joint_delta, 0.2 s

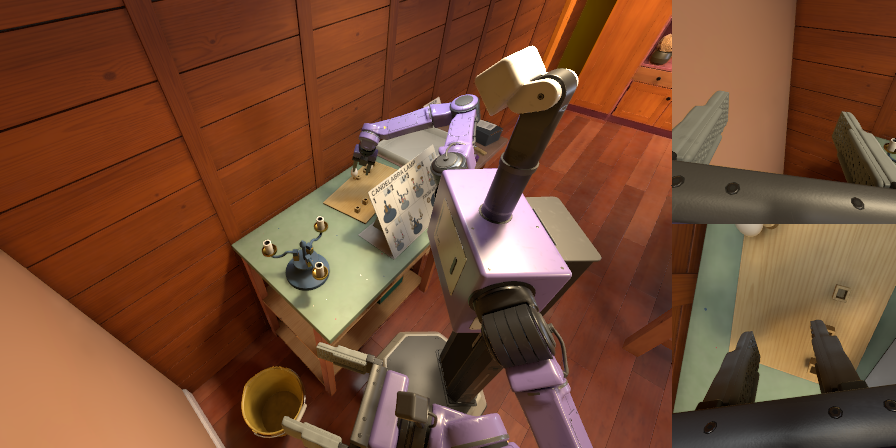R joints 65 119 96 114 60 72 83, 310 -623 171, 15 -24 -96, -96 20 -20, 47. L joints 145 120 77 137 80 55 -17, 433 364 546, 94 -34 -7, -35 -93 -13, 94. Torso joints 834. Base. Camera 380 496 1001, 3 -69 -72, -100 -1 -4

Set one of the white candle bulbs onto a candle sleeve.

R503503464414508436382500 L500500499500500499500500
